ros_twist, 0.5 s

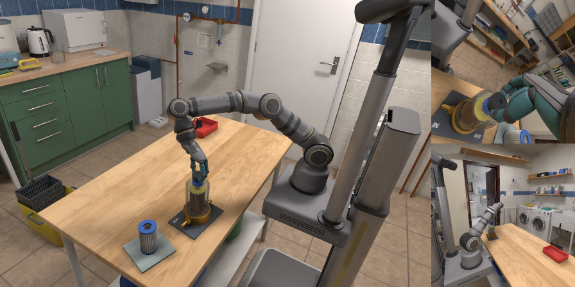R 356 357 1013, 0 0 -100, -92 39 0, 32, tips 12 17 104, 18 61 105, 4 61 105. Base. Camera -34 975 1558, 41 -76 -50, -86 -50 6

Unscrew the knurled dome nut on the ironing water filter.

twist: {linear: {x: -0.002, y: 0.001, z: 0.000}, angular: {x: 0.00, y: 0.00, z: -0.66}}
gripper: {position: 0.038}
thumb: {thumb_x: -0.001, thumb_y: -0.028, thumb_z: 0.004}
index: {index_x: 0.001, index_y: 0.023, index_z: 0.003}
middle: {middle_x: 0.000, middle_y: 0.016, middle_z: 0.003}
cmd_vel: {linear: {x: 0.000, y: 0.000}, angular: {z: 0.000}}
